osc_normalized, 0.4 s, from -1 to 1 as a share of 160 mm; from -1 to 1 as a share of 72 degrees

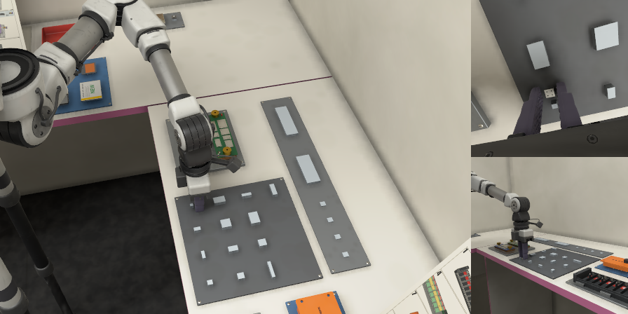R 557 -67 12, -1 0 -100, -12 -99 0, 20. Base. Camera 389 -861 1018, 21 65 -73, 95 -31 0

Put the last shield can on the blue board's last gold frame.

[0.000, 0.000, 0.031, 0.000, 0.000, 0.000, 1.00, 0.000, 0.000, 0.000]
